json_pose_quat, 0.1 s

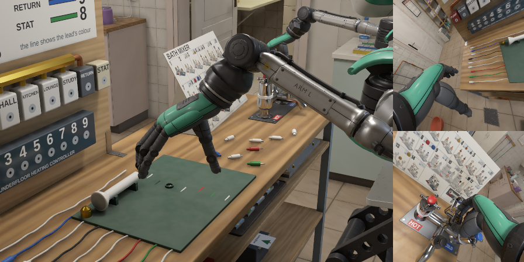R 558 -590 161, -1 0 -100, 100 10 -1, 26, tips 16 28 124, 21 68 125, 4 68 125, -13 63 121, -28 64 110. L 312 494 273, 1 0 -100, -88 -47 -1, 96, tips 15 12 123, 21 -106 124, 4 -106 125, -13 -107 122, -28 -104 102. Base. Camera -101 1178 648, 45 -81 -36, -87 -49 0
{"right": {"position": [0.558, -0.590, 0.161], "rotation": [0.003, -0.671, -0.741, 0.005], "gripper": 0.026, "thumb": [0.016, 0.028, 0.124], "index": [0.021, 0.068, 0.125], "middle": [0.004, 0.068, 0.125], "ring": [-0.013, 0.063, 0.121], "little": [-0.028, 0.064, 0.110]}, "left": {"position": [0.312, 0.494, 0.273], "rotation": [0.002, -0.859, 0.512, -0.004], "gripper": 0.096, "thumb": [0.015, 0.012, 0.123], "index": [0.021, -0.106, 0.124], "middle": [0.004, -0.106, 0.125], "ring": [-0.013, -0.107, 0.122], "little": [-0.028, -0.104, 0.102]}, "base": [0.000, 0.000, 0.000]}

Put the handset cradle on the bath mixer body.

{"right": {"position": [0.558, -0.590, 0.150], "rotation": [0.002, -0.671, -0.741, 0.004], "gripper": 0.011, "thumb": [0.016, 0.039, 0.121], "index": [0.021, 0.060, 0.123], "middle": [0.004, 0.064, 0.124], "little": [-0.027, 0.064, 0.110]}}
